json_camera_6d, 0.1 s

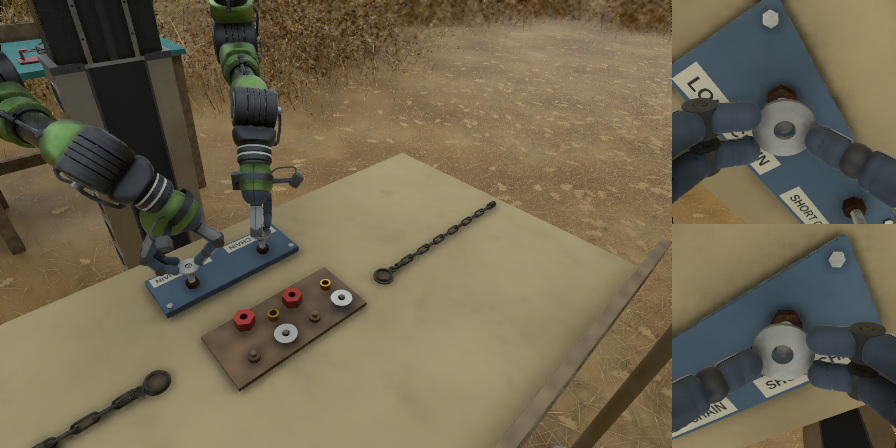R -260 75 707, 1 79 61, -96 18 -21, 24, tips 0 -21 129, 12 21 131, -12 21 131. L -146 18 787, -2 82 57, 8 57 -82, 24, tips 0 21 129, 12 -21 131, -12 -21 131. Base. Camera 1411, 3 -80 -60
{"right": {"position": [-0.260, 0.075, 0.707], "rotation": [0.273, 0.586, -0.763, -0.962, 0.178, -0.207], "gripper": 0.024, "thumb": [0.000, -0.021, 0.129], "index": [0.012, 0.021, 0.131], "middle": [-0.012, 0.021, 0.131]}, "left": {"position": [-0.146, 0.018, 0.787], "rotation": [0.996, -0.025, 0.080, 0.080, 0.568, -0.819], "gripper": 0.024, "thumb": [0.000, 0.021, 0.129], "index": [0.012, -0.021, 0.131], "middle": [-0.012, -0.021, 0.131]}, "base": [0.000, 0.000, 0.000]}

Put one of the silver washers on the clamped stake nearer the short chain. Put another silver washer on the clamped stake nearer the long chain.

{"right": {"position": [-0.260, 0.079, 0.710], "rotation": [0.273, 0.587, -0.763, -0.962, 0.178, -0.207], "gripper": 0.009, "thumb": [0.000, -0.010, 0.123], "index": [0.012, 0.012, 0.127], "middle": [-0.012, 0.012, 0.127]}, "left": {"position": [-0.146, 0.023, 0.791], "rotation": [0.996, -0.025, 0.080, 0.080, 0.567, -0.820], "gripper": 0.009, "thumb": [0.000, 0.011, 0.124], "index": [0.012, -0.013, 0.127], "middle": [-0.012, -0.012, 0.127]}, "base": [0.000, 0.000, 0.000]}
